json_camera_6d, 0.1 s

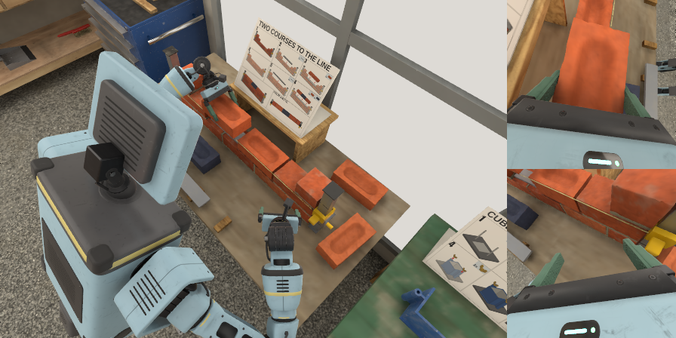R 90 150 1063, 6 -23 97, 100 7 -5, 110. L -116 -244 1296, 44 82 37, -75 56 -35, 102. Base. Camera 1191, 0 -52 -85
{"right": {"position": [0.090, 0.150, 1.063], "rotation": [0.053, -0.970, -0.235, 0.997, 0.066, -0.048], "gripper": 0.110}, "left": {"position": [-0.116, -0.244, 1.296], "rotation": [0.494, 0.117, -0.862, -0.748, 0.562, -0.352], "gripper": 0.102}, "base": [0.000, 0.000, 0.000]}

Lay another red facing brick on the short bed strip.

{"right": {"position": [0.089, 0.151, 1.061], "rotation": [0.052, -0.970, -0.238, 0.997, 0.065, -0.048], "gripper": 0.110}, "left": {"position": [-0.102, -0.254, 1.324], "rotation": [0.493, 0.119, -0.862, -0.743, 0.574, -0.346], "gripper": 0.089}, "base": [0.000, 0.000, 0.000]}
